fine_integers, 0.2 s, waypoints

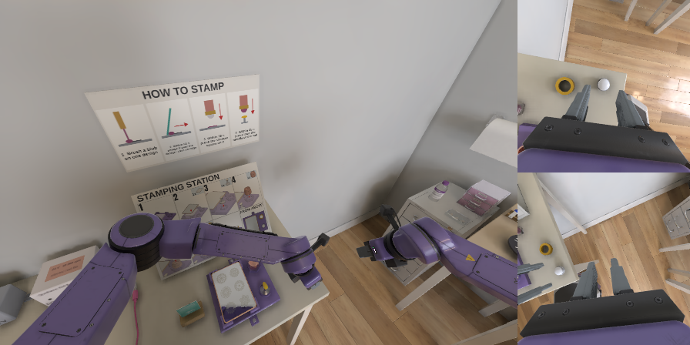R 443 -329 918, 40 9 -91, 21 -98 0, 27. L 405 -158 846, 16 -34 -93, -90 -43 0, 47. Base. Camera 136 -1 1465, 78 -1 -62, -1 -100 0
44348,-32892,91753,-30099,-3196,-6412,2682,40525,-15761,84558,24543,-15488,4769,4750,0,0,0

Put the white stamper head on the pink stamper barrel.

44353,-32869,91762,-30103,-3198,-6412,2681,40684,-15975,83744,24543,-15478,4772,4750,4,0,-3
